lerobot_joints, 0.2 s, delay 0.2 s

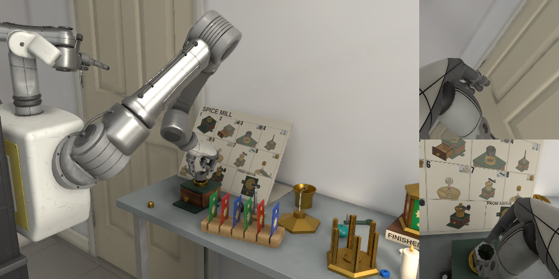R joints 127 44 -128 122 -119 52 -28, 562 -112 106, 16 28 -95, 86 -52 -1, 16, tips 15 26 134, 16 70 135, 7 48 67, -11 47 60. L joints -17 126 39 123 -127 79 -9, 576 420 405, 94 -4 -33, -5 -100 -2, 104, tips 9 10 133, 25 -112 135, 7 -113 135, -11 -113 131. Torso joints 634. Base. Camera -516 -1054 690, 73 61 -31, 64 -77 0
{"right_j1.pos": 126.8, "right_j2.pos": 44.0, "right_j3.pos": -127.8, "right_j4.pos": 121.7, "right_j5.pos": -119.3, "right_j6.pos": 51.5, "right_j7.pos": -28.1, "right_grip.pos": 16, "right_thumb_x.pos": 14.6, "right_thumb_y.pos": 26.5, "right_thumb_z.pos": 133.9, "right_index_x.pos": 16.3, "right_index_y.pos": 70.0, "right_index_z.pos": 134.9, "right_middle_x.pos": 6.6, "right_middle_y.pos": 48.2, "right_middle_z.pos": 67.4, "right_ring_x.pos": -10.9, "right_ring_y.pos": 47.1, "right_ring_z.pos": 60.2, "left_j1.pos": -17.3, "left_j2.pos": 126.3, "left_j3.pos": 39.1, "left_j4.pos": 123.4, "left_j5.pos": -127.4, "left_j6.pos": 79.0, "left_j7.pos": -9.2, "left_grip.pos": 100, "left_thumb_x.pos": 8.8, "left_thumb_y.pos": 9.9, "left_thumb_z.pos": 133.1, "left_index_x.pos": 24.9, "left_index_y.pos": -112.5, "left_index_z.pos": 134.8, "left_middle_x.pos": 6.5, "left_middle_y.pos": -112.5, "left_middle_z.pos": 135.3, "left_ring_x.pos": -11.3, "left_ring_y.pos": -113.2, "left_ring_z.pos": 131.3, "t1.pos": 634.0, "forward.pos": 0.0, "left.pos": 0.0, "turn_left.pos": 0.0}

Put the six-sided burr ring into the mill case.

{"right_j1.pos": 125.4, "right_j2.pos": 42.1, "right_j3.pos": -126.8, "right_j4.pos": 122.4, "right_j5.pos": -121.3, "right_j6.pos": 55.8, "right_j7.pos": -22.8, "right_grip.pos": 1, "right_thumb_x.pos": 14.6, "right_thumb_y.pos": 45.5, "right_thumb_z.pos": 129.0, "right_index_x.pos": 19.9, "right_index_y.pos": 51.9, "right_index_z.pos": 129.4, "right_middle_x.pos": 6.6, "right_middle_y.pos": 48.3, "right_middle_z.pos": 67.3, "right_ring_x.pos": -10.9, "right_ring_y.pos": 47.2, "right_ring_z.pos": 60.2, "left_j1.pos": -17.3, "left_j2.pos": 126.4, "left_j3.pos": 39.1, "left_j4.pos": 123.4, "left_j5.pos": -127.4, "left_j6.pos": 79.0, "left_j7.pos": -9.2, "left_grip.pos": 100, "left_thumb_x.pos": 8.8, "left_thumb_y.pos": 9.9, "left_thumb_z.pos": 133.1, "left_index_x.pos": 24.9, "left_index_y.pos": -112.5, "left_index_z.pos": 134.8, "left_middle_x.pos": 6.5, "left_middle_y.pos": -112.5, "left_middle_z.pos": 135.3, "left_ring_x.pos": -11.3, "left_ring_y.pos": -113.2, "left_ring_z.pos": 131.3, "t1.pos": 634.0, "forward.pos": 0.0, "left.pos": -0.1, "turn_left.pos": 0.0}
